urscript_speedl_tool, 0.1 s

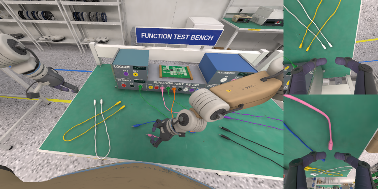R 52 498 157, -45 89 10, -23 -1 -97, 18, tips 0 -19 130, 0 16 130. L -335 340 305, 6 96 29, -98 0 20, 19, tips 0 18 130, 0 -17 130. Base. Camera 1383, 0 77 64, 100 0 0

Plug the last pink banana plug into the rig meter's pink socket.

speedl(in_tool([0.049, 0.004, 0.089, 0.11, -0.01, 0.04]), a=5) # right
rq_move(218) # right
set_thumb([0.000, 0.000, 0.000]) # right
set_index([0.000, 0.000, 0.000]) # right
speedl(in_tool([0.000, 0.000, 0.000, 0.00, 0.00, 0.00]), a=5) # left
rq_move(217) # left
set_thumb([0.000, 0.000, 0.000]) # left
set_index([0.000, 0.000, 0.000]) # left
set_base([0.000, 0.000, 0.00])
